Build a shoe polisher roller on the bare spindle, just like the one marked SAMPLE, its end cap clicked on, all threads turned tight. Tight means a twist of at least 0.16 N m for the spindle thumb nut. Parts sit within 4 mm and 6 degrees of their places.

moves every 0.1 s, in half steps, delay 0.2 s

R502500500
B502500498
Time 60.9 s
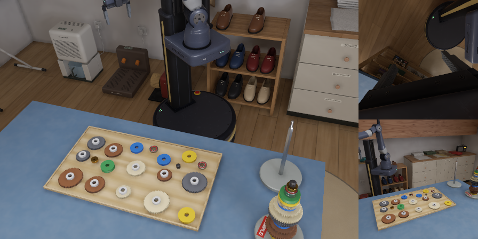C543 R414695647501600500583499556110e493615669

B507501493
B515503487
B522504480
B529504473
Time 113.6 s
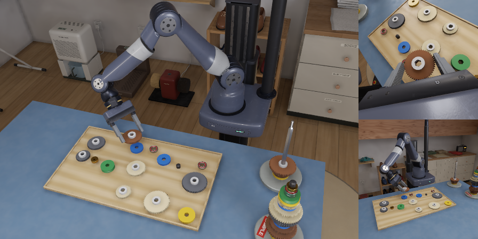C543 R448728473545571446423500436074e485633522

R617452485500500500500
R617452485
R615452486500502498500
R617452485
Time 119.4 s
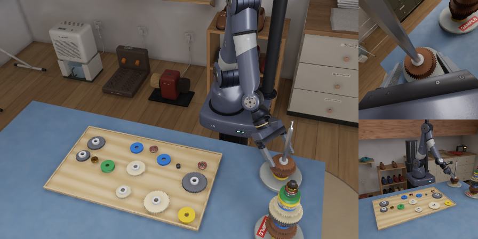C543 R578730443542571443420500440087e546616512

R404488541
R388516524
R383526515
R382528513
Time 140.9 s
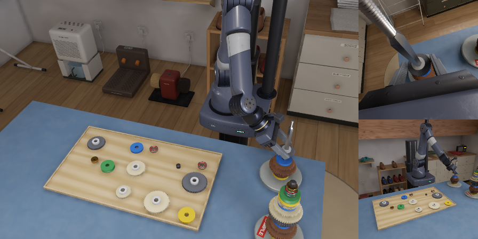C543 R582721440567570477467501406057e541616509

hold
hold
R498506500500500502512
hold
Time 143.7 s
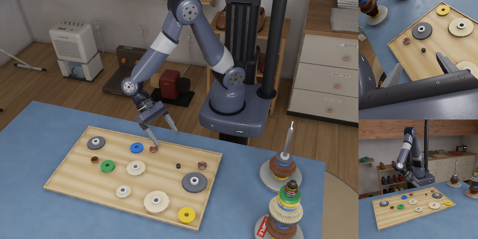C543 R475728470551570450430500429085e497625520

R382520531500516500500
R382520531500516500500
R382518531500518502500
R382518531500518502500
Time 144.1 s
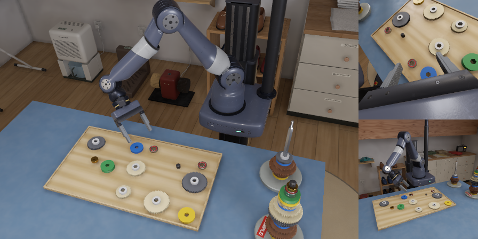C543 R448732477545570445422500437085e483634523

R384520531500516500500
R383520529500516500500
R387518528500516502500
R407514523498514502500
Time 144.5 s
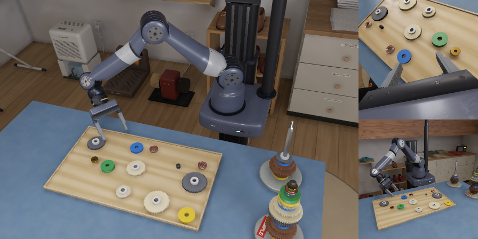C543 R422736484538571440415501448085e469647528

R432512516498510500500
R463508509500506500500
hold
hold
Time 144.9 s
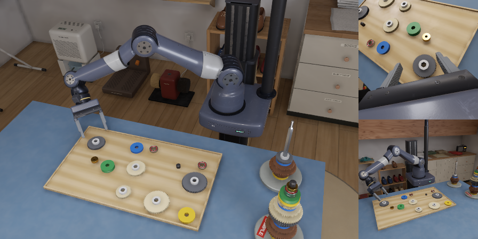C543 R402739490532570436410501456085e460662532

hold
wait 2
R502500500
R504500501
hold
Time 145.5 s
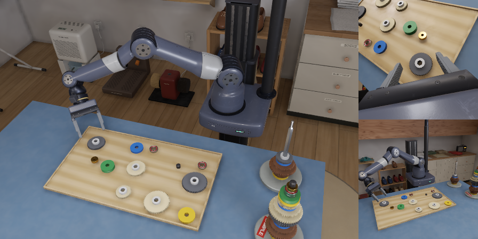C543 R400739490531571436410501457085e459664532

hold
R502500500
hold
R505512495
R510534486500500502500
R511548482
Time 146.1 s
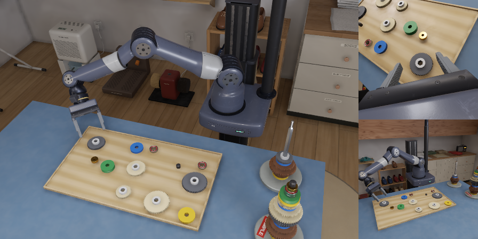C543 R400739490531571436410501457085e459663532

R508550488
R506540497
R502526500
R502514500
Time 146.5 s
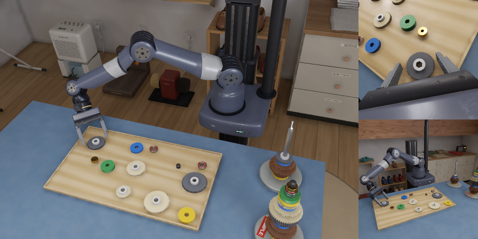C543 R402749487530571436410500457085e458666530

hold
hold
R502504500500500500460
R502504500498500500460
R500504500498500502460
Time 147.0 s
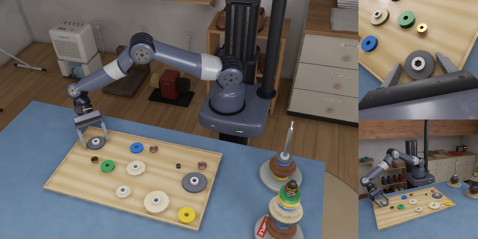C543 R402751487530571436410500457085e457668530

R500504500500500502490
R502482500500500502490
R506444499500500502490
R532418494500498502500
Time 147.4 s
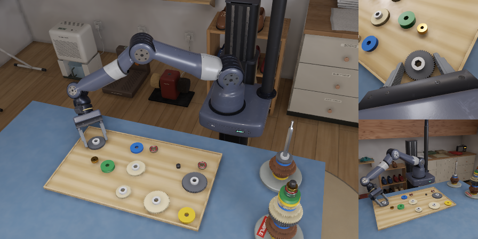C543 R402751487531570436410500457074e457668530

R573422485500494500500
R604438477500490498500
R615450475500488498500
R619456475500488500500
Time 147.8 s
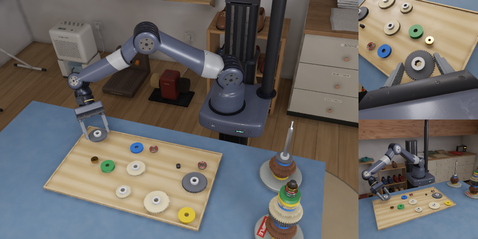C543 R409737486531571437410499455074e465654529

R619456475500488500500
R619456475500488498500
R621456474500488498500
R621456474500488500500
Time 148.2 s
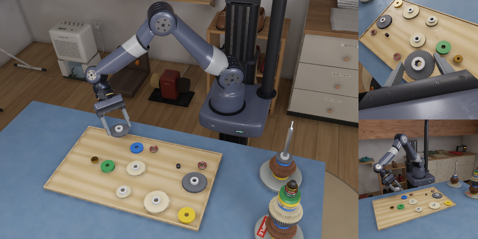C543 R435726480536571439414499448074e481635527

R619456475500488500500
R620456477500488498500
R620456477500488498500
R617458475500488498500
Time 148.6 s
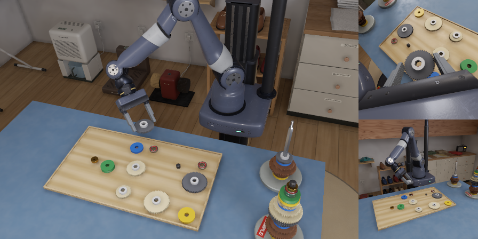C543 R461716474541571442419499441074e501622525

R617456473500488498500
R617456475500488498500
R619456475500488500500
R617456475500490500500
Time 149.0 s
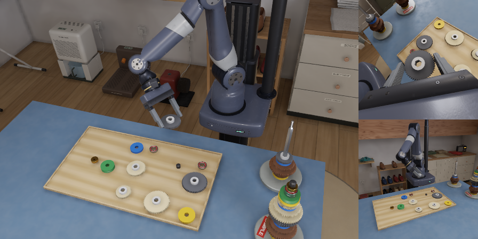C543 R487706469546571446424499435074e521615528

R619454475500490498500
R619454475500488498500
R617456473500488498500
R617456473498488498500
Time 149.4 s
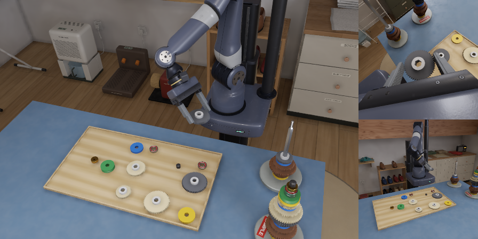C543 R513696463549571450430499429074e541612537

R617454475498488498500
R617454475500490498500
R617454473499490496500
R606458477499490496500
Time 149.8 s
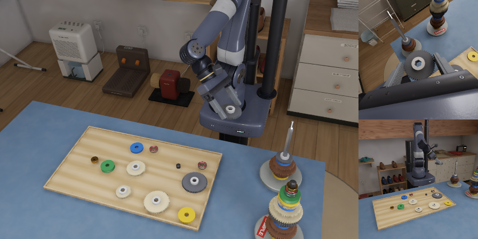C543 R539687458553572455436499423074e550614550

R584466481498492498500
R556476486498494498500
hold
R504498497
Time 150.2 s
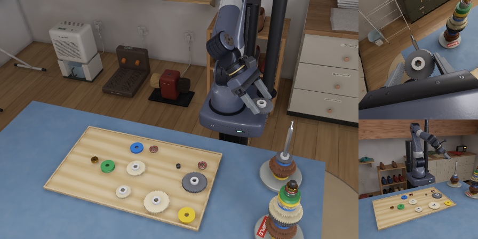C543 R561678453557571459442499419074e545615557

hold
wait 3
R496504499
hold
hold
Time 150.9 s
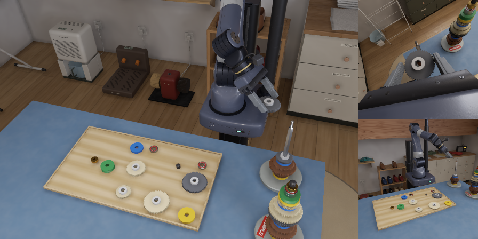C543 R564676452558571459443499418074e545615557

hold
R529502479502500500500
R560504459502498500500
R572508449
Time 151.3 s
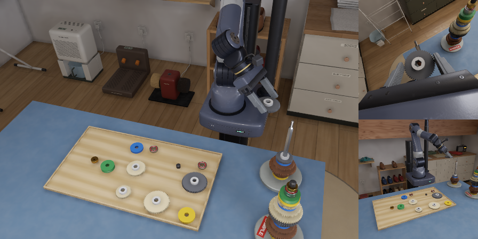C543 R565677451558571459442499418074e545615557

R570514451500498498500
R549532467
R525550483
R509558494
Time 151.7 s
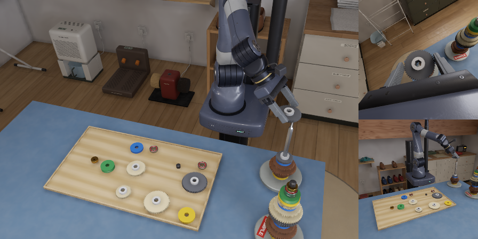C543 R580679441558571461444501417074e540613546

R502562498
R498574500
R498588500
R498604500
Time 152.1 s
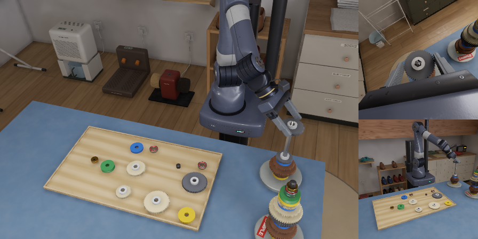C543 R582692440559571461444501417074e541612538

R498612500
R498602500
R498578500
R498548500
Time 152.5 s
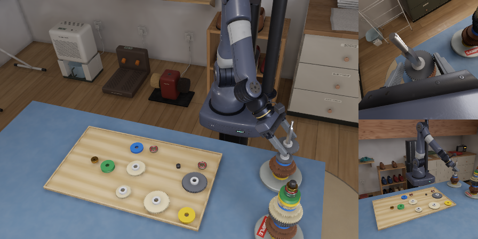C543 R582714440559571461444501417074e542613524

R498526500
hold
R498506500
hold
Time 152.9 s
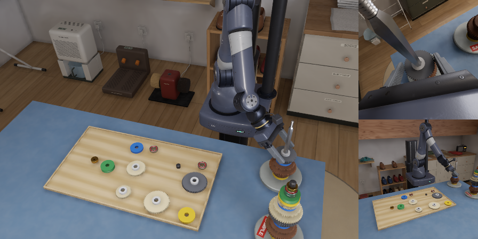C543 R582723440559571461444500417074e543615514

hold
R498506500500500502513
hold
R500504500
hold
R488490510
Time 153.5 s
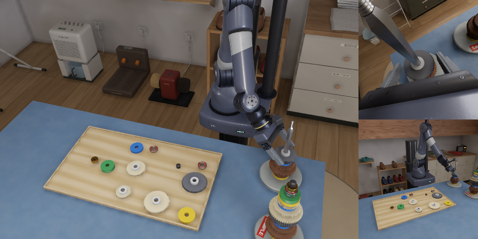C543 R582724440558571461444500417087e543615513

R466470524
R439456535
R420454539
R405476525500502500516
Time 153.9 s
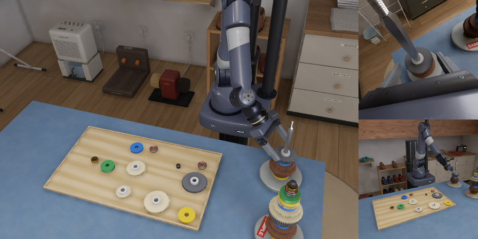C543 R577719443558571461444500417087e542614519

R397514502500504500500
R392540485502504500500
R391548479502504500500
R391548479500504502500
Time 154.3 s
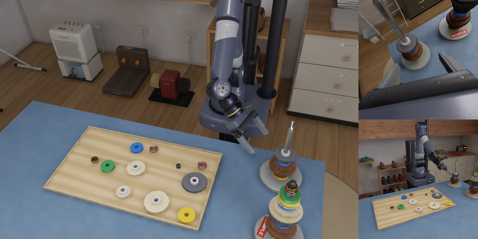C543 R556716446558571459442500418101e538613526

R393548480500504502500
R391548481500504502500
R393548480500504500500
R391548481500506500500
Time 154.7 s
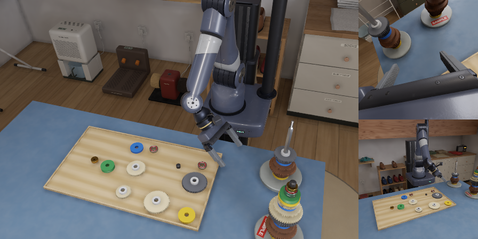C543 R533726442557571458440501420103e527617511

R391548479500506502500
R403542483500504502500
R425532487
R454522492500502500500
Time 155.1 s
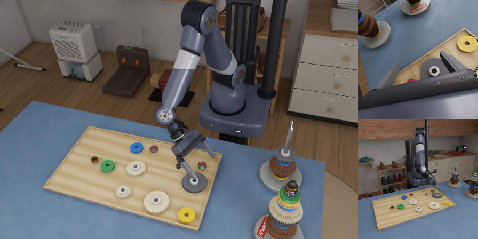C543 R509736437555571456437501422103e511625501

R481510497
hold
hold
hold
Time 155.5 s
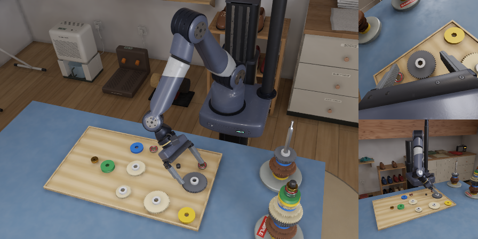C543 R501739436555571456437501423103e503630497

hold
hold
R502502502
hold
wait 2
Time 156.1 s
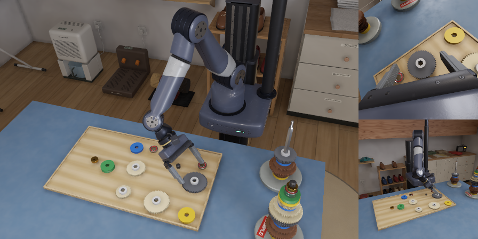C543 R501739436555571456437501423103e503630498

R509524496498500502500
R516546489
R513552492
R506546497
R502534500
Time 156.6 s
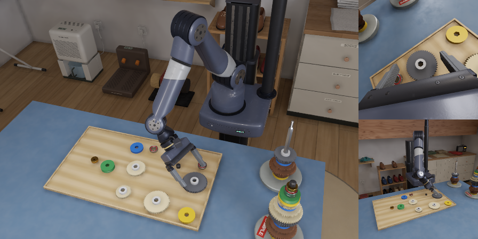C543 R503744435554571455437500423103e502632495

R500522500
hold
hold
R500506502498500502460
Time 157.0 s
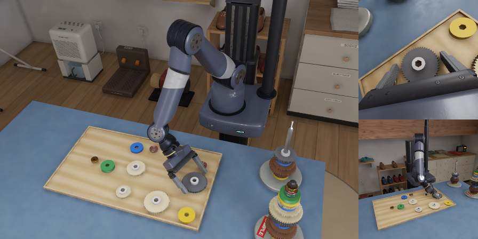C543 R504751434555571455437500423103e499636491

R500506502498500502460
R498506500498500502460
R498506498498500502490
R498498498498500502490
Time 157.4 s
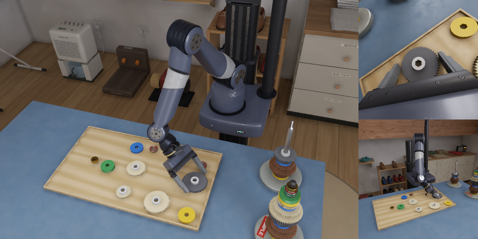C543 R504751435555571455437500423094e499636491

R500466500498502502490
R509426505498502502490
R535406514
R561404524500502500500
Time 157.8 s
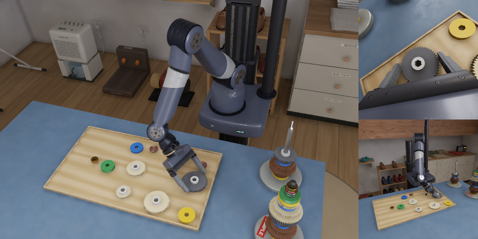C543 R503748434554571455436500423092e500635492

R579408531
R585412532500504498500
R587414533500504498500
R587414533500502498500
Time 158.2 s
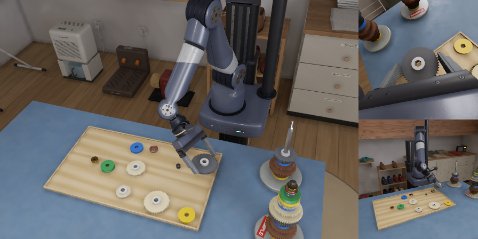C543 R515727439553571454435499424092e517620507

R587414531500502498500
R587414531500504498500
R585416532500504498500
R585416534
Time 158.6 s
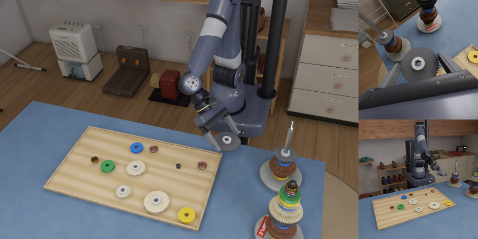C543 R534708445551571452433499426092e537613530

R585414532500502498500
R583414530500504498500
R569428524
R552448519500502498500
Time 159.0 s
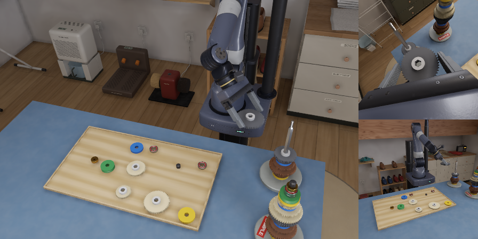C543 R553689452550571451430499428092e547615556

R528472509
hold
hold
R498502498
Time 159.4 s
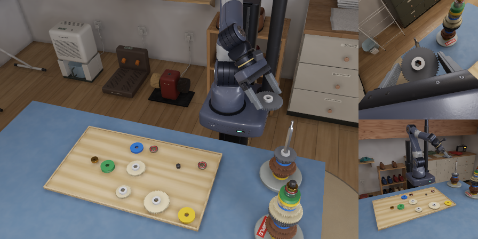C543 R565677457549571449429499430092e544618569

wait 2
R498502498
R497504496
R498504498
hold
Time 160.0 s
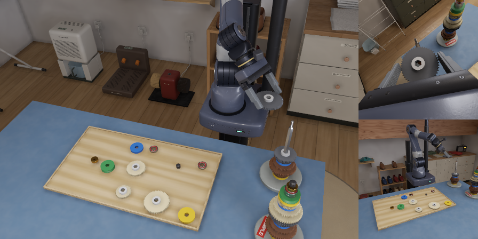C543 R565677457549571449429499430092e544618569

R498502500
hold
R512502486
R536502463
R555504444502498498500
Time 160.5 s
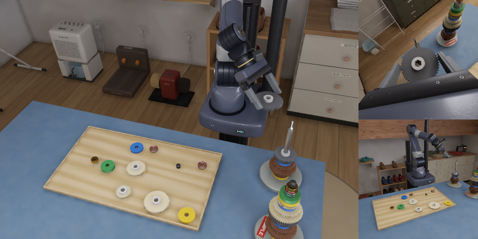C543 R565677456549571449429499430092e544618568

R563506434
R557516441500498498500
R542534460
R520548478
